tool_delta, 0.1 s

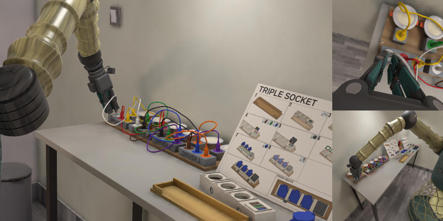R -197 505 2099, 34 91 23, 57 -1 -82, 12. Camera 1422, 1 24 97, 100 -4 0

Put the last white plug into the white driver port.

R500500500500500500495
